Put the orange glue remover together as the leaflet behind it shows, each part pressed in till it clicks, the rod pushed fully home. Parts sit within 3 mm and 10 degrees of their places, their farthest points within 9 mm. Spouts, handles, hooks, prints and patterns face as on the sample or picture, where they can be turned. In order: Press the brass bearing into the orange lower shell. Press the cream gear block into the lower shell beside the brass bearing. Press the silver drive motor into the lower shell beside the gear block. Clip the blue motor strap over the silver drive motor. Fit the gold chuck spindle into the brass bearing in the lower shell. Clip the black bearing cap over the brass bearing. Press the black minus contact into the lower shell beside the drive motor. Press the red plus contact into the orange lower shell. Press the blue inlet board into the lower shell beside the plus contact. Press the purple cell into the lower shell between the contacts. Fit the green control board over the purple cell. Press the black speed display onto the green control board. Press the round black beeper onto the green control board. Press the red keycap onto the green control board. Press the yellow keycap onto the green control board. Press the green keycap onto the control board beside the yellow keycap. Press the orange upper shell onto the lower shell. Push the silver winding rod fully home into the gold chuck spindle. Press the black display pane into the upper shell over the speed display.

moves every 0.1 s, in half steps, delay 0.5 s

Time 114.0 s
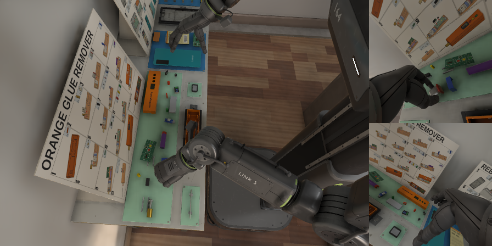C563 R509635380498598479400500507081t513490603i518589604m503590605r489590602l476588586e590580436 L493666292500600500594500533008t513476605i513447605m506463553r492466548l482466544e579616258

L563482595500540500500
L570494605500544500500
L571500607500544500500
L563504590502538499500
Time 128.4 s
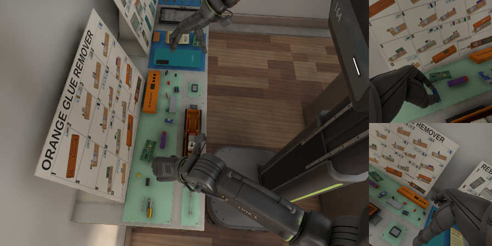C563 R509635380498598479400500507081t513490603i518589604m503590605r489590602l476588586e590580436 L492664302498591542600500504004t513474604i514450605m505464559r491466553l482467548e579613244

L502500499t500499499i500501499l501501501
L504492499m500501502r500501502
L504484499t500496499i501504499e497498491
L504470501t500495499m500500499r500500499
L508456506t500496499l500499499
L524452519500502494500i500504499
L542456536500504489500
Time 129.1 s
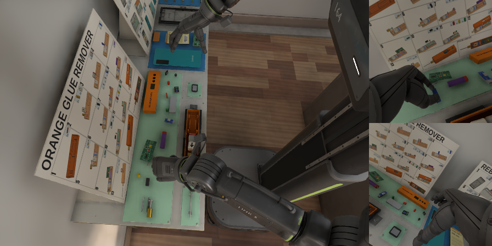C563 R509635380498598479400500507081t513490603i518589604m503590605r489590602l476588586e590580436 L492664302498591542600500504005t513474604i513450605m505463558r492465551l482466546e579613244

L562468557502508482500
L578482572501510478500t500496499
L578494572500510477500t500495499i501505498m500500499
L569502565501508478500t500493499i501506498r500499499l500500499
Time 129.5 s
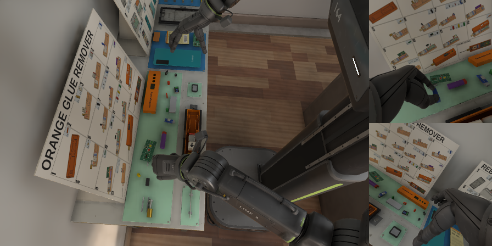C563 R509635380498598479400500507081t513490603i518589604m503590605r489590602l476588586e590580436 L492660302498591542600500504005t513474604i514450605m505463557r492466551l482466546e579613242

L549504544501506485500t500492498i501507497m500500498r500499498
L530504525t500495499i500505499l500500499
Lt500496499i500503499
L508502504m500500501r500500501
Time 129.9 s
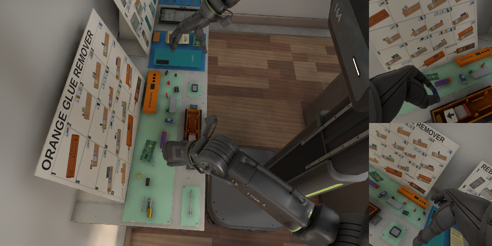C563 R509635380498598479400500507081t513490603i518589604m503590605r489590602l476588586e590580436 L503655313509590542599490500005t513474604i513450605m505463557r492466551l482466546e582614246

Ll500500501
hold
hold
hold
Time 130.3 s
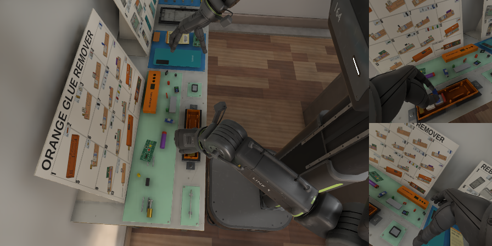C563 R509635380498598479400500507081t513490603i518589604m503590605r489590602l476588586e590580436 L509656318516589542599483498005t512474604i513450605m505463555r492465549l482466545e583615249

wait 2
L501500497
L499502498
L497506497
L497510497499500498500
L499510498
hold
L504504499
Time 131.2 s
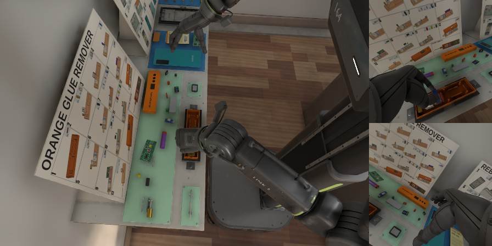C563 R509635380498598479400500507081t513490603i518589604m503590605r489590602l476588586e590580436 L510656319517589542599483497005t512474604i513450605m505463556r492465550l482466546e583615250

L506502498499500504500
L508502497501500508500
L509502497501500515500
L510502499500500519500
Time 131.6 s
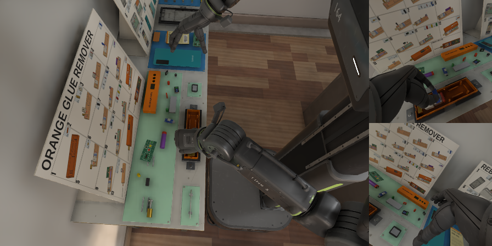C563 R509635380498598479400500507081t513490603i518589604m503590605r489590602l476588586e590580436 L509657318517589542598482498005t512474604i513450605m505463556r492465550l482466546e583615250

L510504499501500521500
L510506499500500519500
L508512499501502515500
L506516500500500511500t500494498i501506498
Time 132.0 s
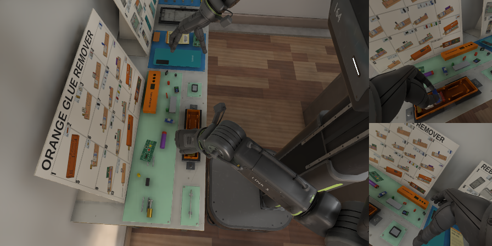C563 R509635380498598479400500507081t513490603i518589604m503590605r489590602l476588586e590580436 L510658319516590542599484498005t512474604i513450605m505463556r492465550l482466546e584615250

L504516499501500508500t501497499i501504499
L504514499
L503510497501500504500
L501508497501500504500t500496499
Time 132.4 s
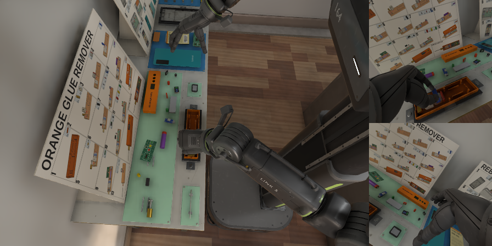C563 R509635380498598479400500507081t513490603i518589604m503590605r489590602l476588586e590580436 L511658318507591542600493497005t513473604i513450605m505463556r492465550l482466546e588614249

L501504497
hold
hold
hold
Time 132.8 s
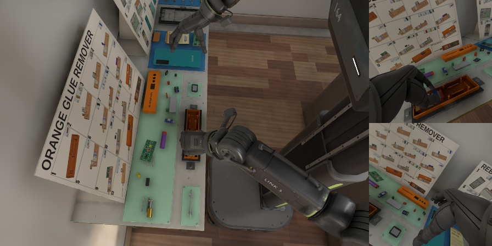C563 R509635380498598479400500507081t513490603i518589604m503590605r489590602l476588586e590580436 L511661319503591542600499497005t513474604i514450605m505463556r492465550l482466546e590614250

L502502499
L502504499
L502508499
L502510499t500495499i500505499
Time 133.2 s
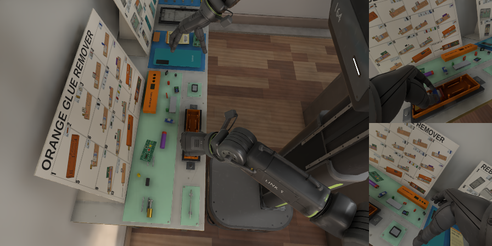C563 R509635380498598479400500507081t513490603i518589604m503590605r489590602l476588586e590580436 L511662318501591542600500497005t513474604i514450605m505463556r492465550l482466546e591614250

L502512499t500494498i500506498
Lt500493498i500507498m500500499r500500499l501500499
Lt500492498i501508497m500500498r500500498
L502512499t500491498i501509497l500499498
Lt500490498m500500498r500499498
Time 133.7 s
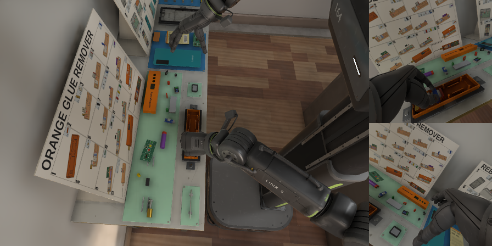C563 R509635380498598479400500507081t513490603i518589604m503590605r489590602l476588586e590580436 L511662318501591542600500497005t513474604i514450605m505463556r492465550l482466546e591614250

Lt500490497m500499498
L502512499l500500499
Lr500500499
hold
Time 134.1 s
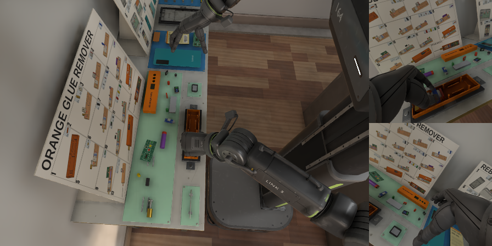C563 R509635380498598479400500507081t513490603i518589604m503590605r489590602l476588586e590580436 L511662318501590543600500497005t513474604i513450605m505463556r492465549l482466545e591614250

L502516499
L502518499
L502520499
L502524499
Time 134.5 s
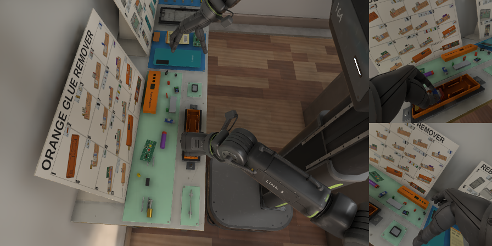C563 R509635380498598479400500507081t513490603i518589604m503590605r489590602l476588586e590580436 L511662318501590543600500497005t514474604i513451605m505462553r492464548l482465543e591614250

hold
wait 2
L503526501
L503528501
L503528501
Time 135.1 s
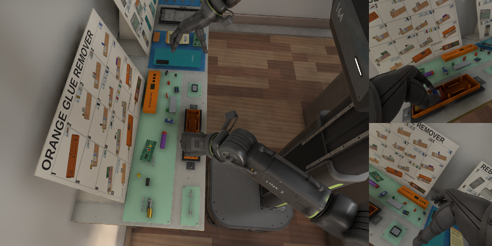C563 R509635380498598479400500507081t513490603i518589604m503590605r489590602l476588586e590580436 L511662318500590543600501497006t514475604i513451605m505462553r492464547l482465543e590614250

L503530501
L503532501
hold
L503532501497500497500
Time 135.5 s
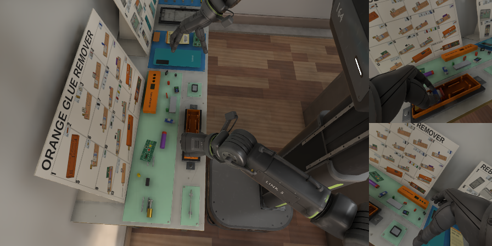C563 R509635380498598479400500507081t513490603i518589604m503590605r489590602l476588586e590580436 L511662318500590543600501497006t514475604i513451605m505462553r492464547l482465543e590614250

hold
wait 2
L503518501
L503508501
L503506501
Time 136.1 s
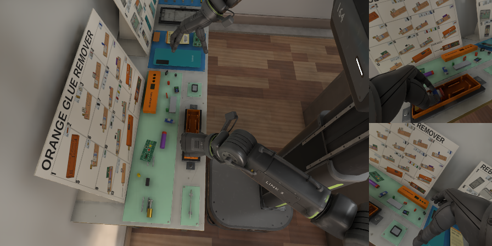C563 R509635380498598479400500507081t513490603i518589604m503590605r489590602l476588586e590580436 L511662318500590543600501497006t515475604i513451604m505462553r492464547l482465543e590614250

hold
hold
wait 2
L502506499t499490498i501507498
L502504499t499495499i500501499m500500502r500501501l501501502
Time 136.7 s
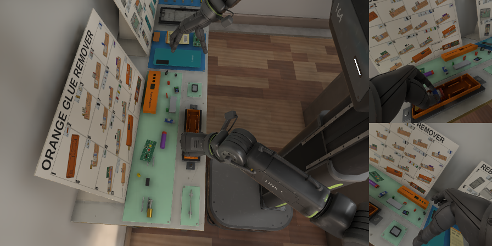C563 R509635380498598479400500507081t513490603i518589604m503590605r489590602l476588586e590580436 L511662318501591542600500497006t514475604i513451605m505462553r492464547l482465543e591614250

L502496499t499501500i500495500m500501505r500502506l500501504
L502486499t498503500i499492500m500501505r500501505l500501504e495498493
L502474499t498504500i499492501r500501503l500501503
L502466499i499496501m500500502r500500502l500500501
L502470499m500500502l500500501
L502478499r500500502l500500501
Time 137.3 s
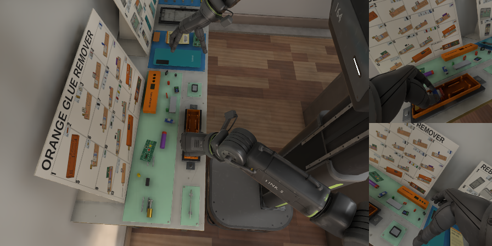C563 R509635380498598479400500507081t513490603i518589604m503590605r489590602l476588586e590580436 L511662318501591542600500497006t514474604i513450604m505462555r492465549l482466545e591614250

Lm500500502r500500503l501501503
Lr500500502
Lm500500502
hold
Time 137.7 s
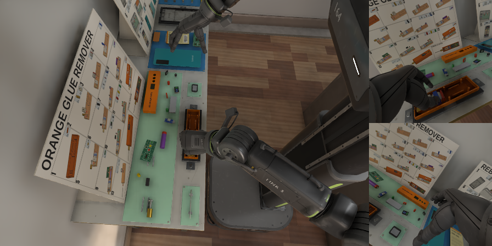C563 R509635380498598479400500507081t513490603i518589604m503590605r489590602l476588586e590580436 L511659318501591542600500497012t512478604i512443605m506463559r492466553l482467547e590614249

hold
Lt500501500i500499500
Lt500507501i500491501
Lt500519502i500479501
Lt500527500i500473499
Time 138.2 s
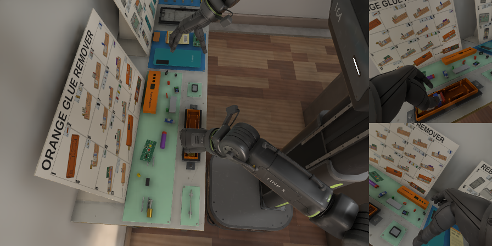C563 R509635380498598479400500507081t513490603i518589604m503590605r489590602l476588586e590580436 L511657319501591542600500497013t512478604i512443606m506463562r492466555l482468550e590614249

Lt501525498i501478497
hold
hold
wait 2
L501498496t500492500i500506501
